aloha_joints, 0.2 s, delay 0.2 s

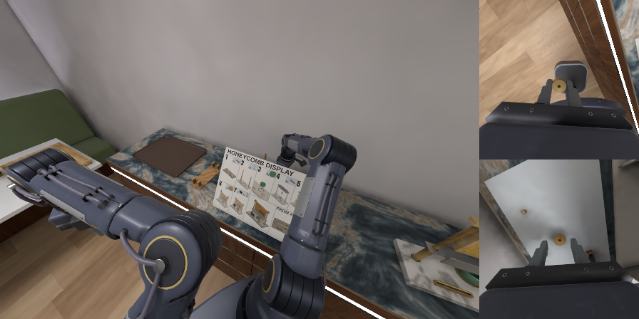R joints 47 37 11 69 -25 63 -45, 444 -573 50, -1 0 -100, -26 97 0, 46. L joints -70 67 -111 93 47 96 138, 423 150 252, 0 1 -100, -12 -99 -1, 26. Torso joints 584. Base. Camera 45 -47 687, 65 -40 -65, -53 -85 0
[-1.222, 1.166, -1.935, 1.627, 0.825, 1.680, 2.408, 0.24, 0.816, 0.653, 0.189, 1.202, -0.435, 1.108, -0.780, 0.42, 0.584, 0.000, 0.000, 0.000]

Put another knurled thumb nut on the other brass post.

[-1.222, 1.166, -1.935, 1.626, 0.825, 1.680, 2.409, 0.13, 0.816, 0.655, 0.188, 1.207, -0.436, 1.100, -0.777, 0.42, 0.584, 0.000, 0.000, 0.000]
